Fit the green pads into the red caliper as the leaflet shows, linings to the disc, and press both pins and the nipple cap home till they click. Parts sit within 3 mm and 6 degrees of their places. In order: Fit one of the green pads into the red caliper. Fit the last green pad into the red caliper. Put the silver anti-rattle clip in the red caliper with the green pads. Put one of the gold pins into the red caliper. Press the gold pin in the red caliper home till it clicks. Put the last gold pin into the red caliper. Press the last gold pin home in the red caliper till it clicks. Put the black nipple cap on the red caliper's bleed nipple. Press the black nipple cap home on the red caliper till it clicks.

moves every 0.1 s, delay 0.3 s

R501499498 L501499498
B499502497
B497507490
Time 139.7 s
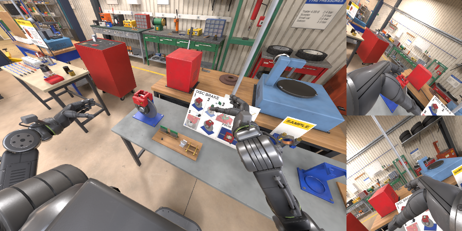C546 R545569331448523582583491555081t513490603i518589604m503590605r489590602l476588586e588616248 L417582337588517545545503411081t513510603i518411604m503411605r489410602l476412586e406612232

B495515480
B492523470
B490531460
L496501500 B487538451
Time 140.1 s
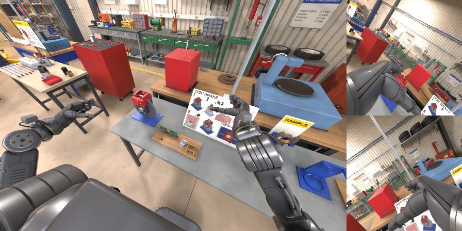C546 R544569331448523582583491555081t513490603i518589604m503590605r489590602l476588586e587616248 L417582337588517545545504411081t513510603i518411604m503411605r489410602l476412586e405612232

B486544443
R498500500 B484549435
B484554429
B483558424
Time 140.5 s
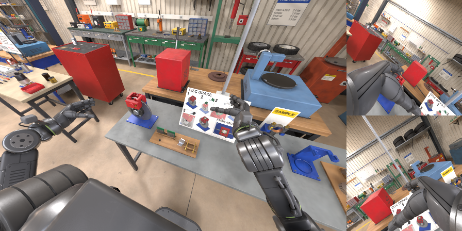C546 R545569331448523582583491555081t513490603i518589604m503590605r489590602l476588586e588616248 L417582337588517545545504411081t513510603i518411604m503411605r489410602l476412586e406612233

B482561421
L499500500 B481563418
B481564417
B481563418
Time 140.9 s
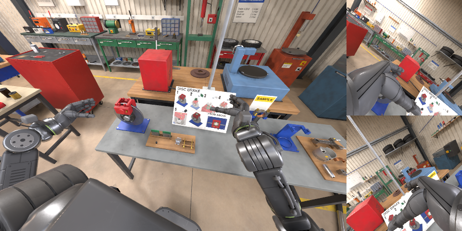C546 R545569331448523582583491555081t513490603i518589604m503590605r489590602l476588586e588616248 L417582337588517545545504411081t513510603i518411604m503411605r489410602l476412586e406612233

B482562419
B482560422
B483556426
B484552432
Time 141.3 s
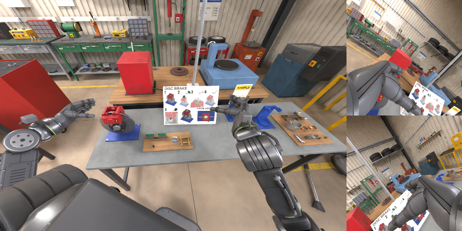C546 R545569331448523582583491555081t513490603i518589604m503590605r489590602l476588586e588616248 L417582338588516545545503411081t513510603i518411604m503411605r489410602l476412586e407612233

B485547438
B487541446
B489534455
B491528464
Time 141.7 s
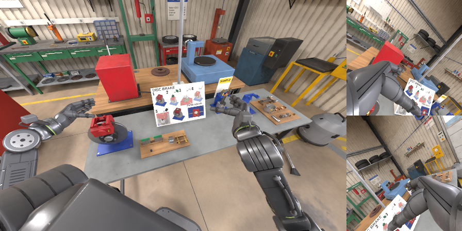C546 R545569331448523582583491555081t513490603i518589604m503590605r489590602l476588586e589616248 L417582337588516545545503411081t513510603i518411604m503411605r489410602l476412586e407612233

B493520473
B495512483
hold
hold
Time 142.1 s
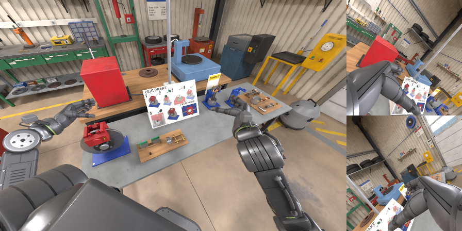C546 R545569331448523582583491555081t513490603i518589604m503590605r489590602l476588586e589616247 L418582337588516545545503411081t513510603i518411604m503411605r489410602l476412586e407612232

hold
hold
hold
hold
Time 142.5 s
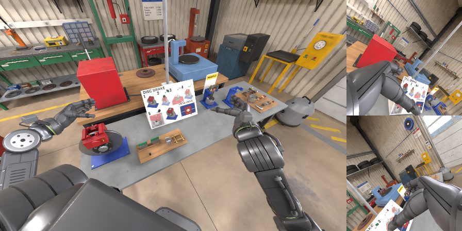C546 R545569331448523582583491555081t513490603i518589604m503590605r489590602l476588586e588616248 L417582337588517545545504411081t513510603i518411604m503411605r489410602l476412586e406612232

hold
hold
hold
R501502498 L501502498
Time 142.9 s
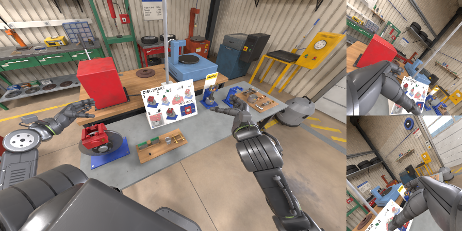C546 R545569331448523582583491555081t513490603i518589604m503590605r489590602l476588586e588616248 L417582337588517545545503411081t513510603i518411604m503411605r489410602l476412586e406612232

R500509499e500509499 L500509499e500509500
R500519498e500518499 L500518499e501518500
R501526499e500526498 L500525499e501526500
R501528499e500528498 L501528499e501527500
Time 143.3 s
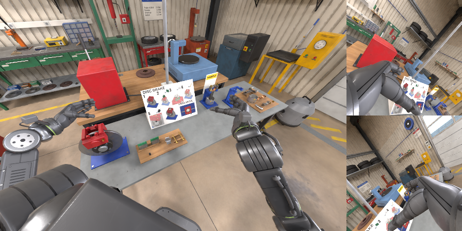C546 R545570331448523582583491555081t513490603i518589604m503590605r489590602l476588586e588616247 L417583337588517545545503411081t513510603i518411604m503411605r489410602l476412586e406612232

R501525499e500526500 L501525498e500526500
R501518498e500521504 L501517498e497521500
hold
hold
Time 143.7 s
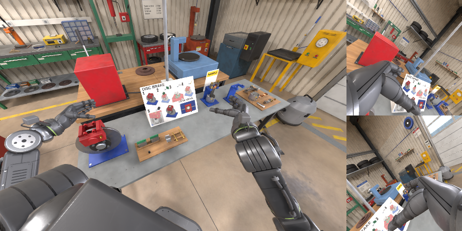C546 R545571331448523582583491555081t513490603i518589604m503590605r489590602l476588586e588617247 L417584337588517545545503411081t513510603i518411604m503411605r489410602l476412586e407612232

hold
hold
hold
hold
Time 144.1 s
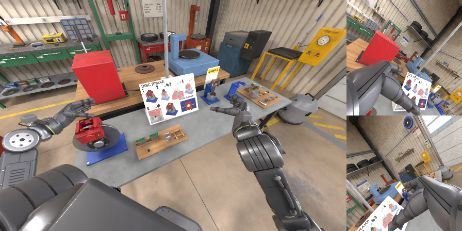C546 R545569331448523582583491555081t513490603i518589604m503590605r489590602l476588586e588616248 L417582337588517545545503411081t513510603i518411604m503411605r489410602l476412586e406612232

Lr500506501l500501500
Li501500500m501500500r500528499l501515506
Li502500500r501552479l504541500
Lm502500500r502548457l506553479
Lr500528459l504538462
Lr500505475l501515465
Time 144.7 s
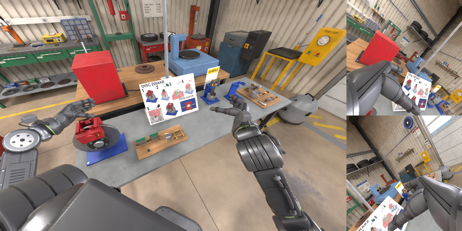C546 R545569331448523582583491555081t513490603i518589604m503590605r489590602l476588586e588616248 L417582337588517545545503411081t513510603i519411604m504411605r491439600l478429591e406612232

Lr501500493l500500483
Ll501500497
L501500499r501500498l501500498
L504501501501501500500
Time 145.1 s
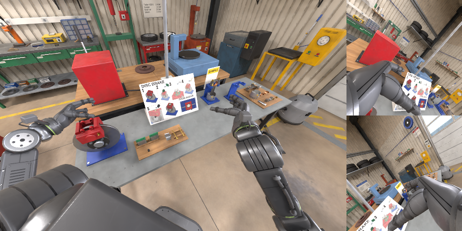C546 R545569331448523582583491555081t513490603i518589604m503590605r489590602l476588586e588616248 L417582337588517545545503411081t513511603i520411604m505411605r491466559l481467553e406612232

L509503504501503501500r500500498
L516505508502506501500r500500498l500500499
L524508512503509502500l500500499
L534511516505513503500
L543512520507516505500e505512532
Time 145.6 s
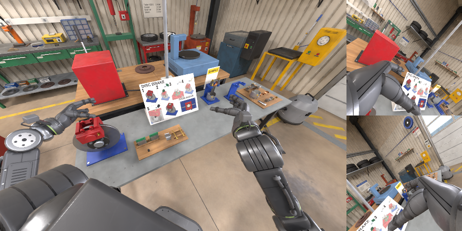C546 R545569331448523582583491555081t513490603i518589604m503590605r489590602l476588586e588616248 L419583338589517543543504410081t513511603i520411604m505411605r492466557l482467551e406612234

L553512522509519506500
L562512523511521508500
L572512522513524510500
L579511519516526512500
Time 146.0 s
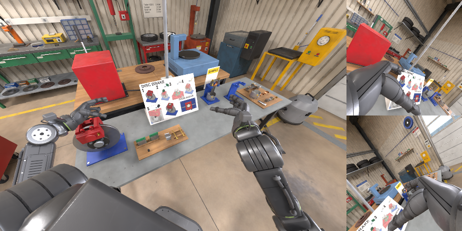C546 R545569331448523582583491555081t513490603i518589604m503590605r489590602l476588586e588616248 L431587344594518530529511405081t513511603i520411604m505411605r492466555l482467550e407616244

L585510515519528513500
L589510510522530515500e511498559
L590511505525532517500e510492561
L588514499528532519500e508485562
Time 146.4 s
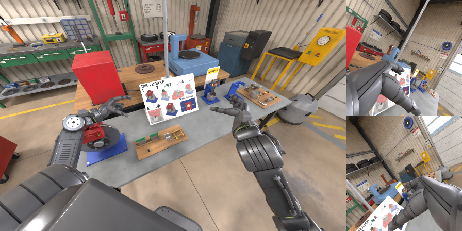C546 R545569331448523582583491555081t513490603i518589604m503590605r489590602l476588586e588616247 L455591351596526506498528404081t513511603i520411604m505411605r492466555l482467550e411619261

L582518494531533521500e509480561
L574523490533533522500e509475559
L563528487534533522500e508470556
L550533485534534521500e507467552
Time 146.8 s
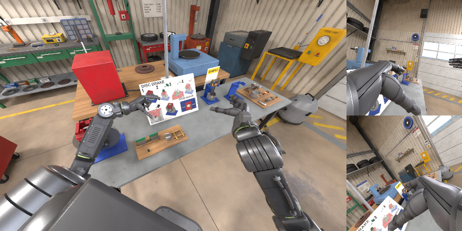C546 R545570331448523582583491555081t513490603i518589604m503590605r489590602l476588586e588616247 L485597353587546482457550424081t513511603i520411604m505411605r492466555l482467550e414615282

L538537484534535519500e507464547
L526539484533536516500e507463543
L515539484531536513500e507462538
L503538486528536511500e507462533
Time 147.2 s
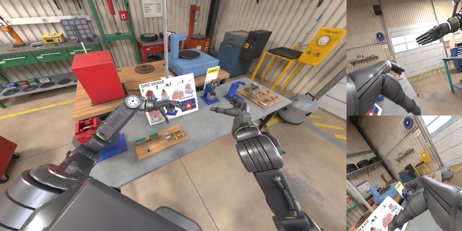C546 R545569331448523582583491555081t513490603i518589604m503590605r489590602l476588586e588616247 L506608349562575475422555470081t513511603i520411604m505411605r492466555l482467550e416605300

L493537489525536509500e507462529
L483535495523534507500e505462525
L474531501520531505500e504463522
L466527506518528504500e502464518
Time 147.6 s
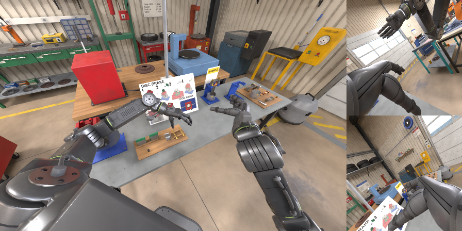C546 R544569331448523582583491555081t513490603i518589604m503590605r489590602l476588586e588616247 L510622344540590483413543525081t513511603i520411604m505411605r492466555l482467550e418592312

L461523510516525503500e500465514
L457519513515522503500e499467511
L456514515513519502500e498469508
L455509515512517502500e497472506
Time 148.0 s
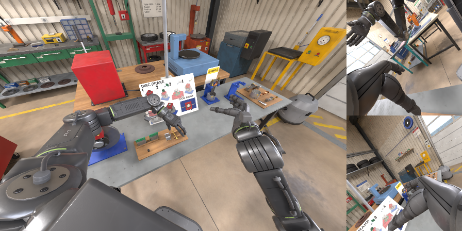C546 R544569331448523582583491555081t513490603i518589604m503590605r489590602l476588586e588616247 L501633345530595493427528563081t513511603i520411604m505411605r492466555l482467550e419580318

L457506515510514501500e497475504
L459503514509512501500e497478503
L463501512507510500500e497480501
L468500510506508500500e498483501
